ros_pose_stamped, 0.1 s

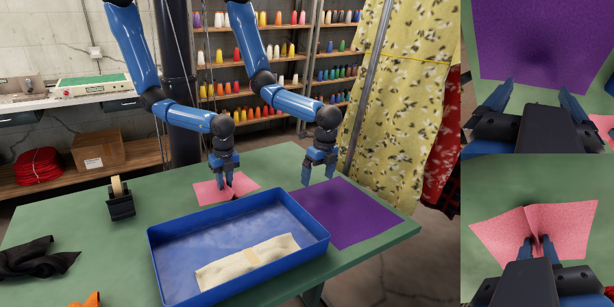R 443 -5 14, 0 0 -100, 0 -100 0, 24. L 580 287 40, 0 0 -100, 0 -100 0, 94. Base. Camera 1117 -287 548, -79 36 -49, 42 91 -1
right_pose: {position: {x: 0.4427, y: -0.0048, z: 0.0144}, orientation: {x: -1.000, y: -0.001, z: 0.002, w: 0.001}}
right_gripper: {position: 0.0243}
left_pose: {position: {x: 0.5796, y: 0.2873, z: 0.0403}, orientation: {x: 1.000, y: -0.001, z: -0.002, w: 0.001}}
left_gripper: {position: 0.0940}
base: {forward: 0.0000, left: 0.0000, turn_left: 0.000}

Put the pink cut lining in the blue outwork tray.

right_pose: {position: {x: 0.4424, y: -0.0048, z: 0.0145}, orientation: {x: -1.000, y: 0.000, z: 0.001, w: 0.001}}
right_gripper: {position: 0.0193}
left_pose: {position: {x: 0.5795, y: 0.2872, z: 0.0405}, orientation: {x: 1.000, y: -0.001, z: -0.002, w: 0.001}}
base: {forward: -0.0001, left: 0.0000, turn_left: 0.000}
